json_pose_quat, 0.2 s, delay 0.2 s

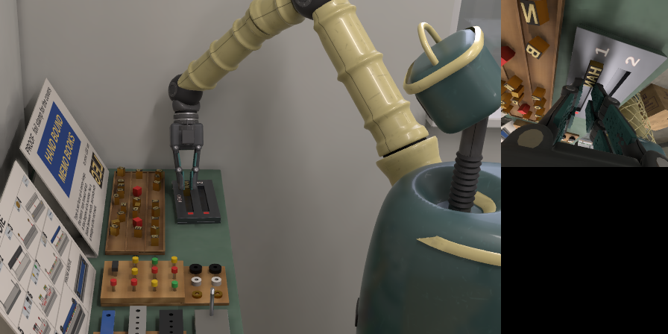R 654 -483 48, -15 44 -88, -95 -32 0, 16. Base. Camera 214 1326 997, 14 -89 -43, -98 -18 5
{"arm": {"position": [0.654, -0.483, 0.048], "rotation": [0.141, -0.790, 0.564, 0.196], "gripper": 0.016}, "base": [0.000, 0.000, 0.000]}

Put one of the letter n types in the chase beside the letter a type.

{"arm": {"gripper": 0.031}}
